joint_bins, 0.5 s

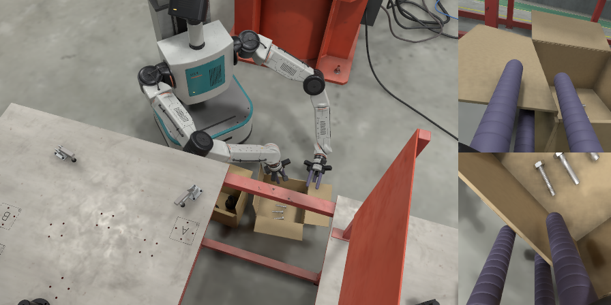R joints 81 -5 60 74 65 55 21, 549 193 118, 15 20 -97, 79 -62 -1, 40. L joints 65 44 45 58 94 -80 64, 685 306 145, 69 -72 -1, -66 -64 40, 41. Torso joints 170. Camera 1262 -430 1989, -45 21 -87, 45 89 -1

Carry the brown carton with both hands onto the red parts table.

117 122 125 113 126 123 127 0 127 116 132 122 130 136 125 89 128
